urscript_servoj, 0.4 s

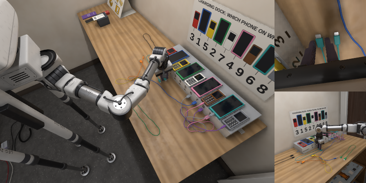R joints 59 82 -91 97 75 -84 137, 792 -98 15, 16 -2 -99, -98 15 -16, 23. Torso joints 607. Base. Camera 458 -583 737, 15 55 -82, 89 -44 -13
servoj([1.0326, 1.4328, -1.5813, 1.6998, 1.3157, -1.4702, 2.3977])
rq_move(202)
set_torso([0.607])
set_base([0.000, 0.000, 0.0000])

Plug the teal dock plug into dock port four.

rq_move(216)
